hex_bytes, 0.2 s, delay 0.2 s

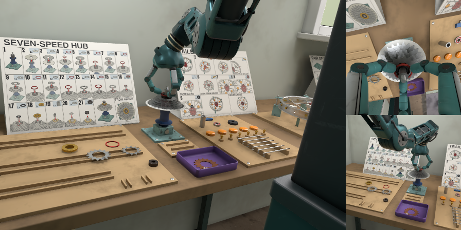R 7 237 902, 6 100 1, 98 -6 -18, 35, tips 0 -26 136, 22 13 136, -22 13 136. Base. Camera 367, 4 32 95, 99 -11 0

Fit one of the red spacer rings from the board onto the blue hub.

7F67F78178477B87F6DD78008008008008008008007F3800800800800
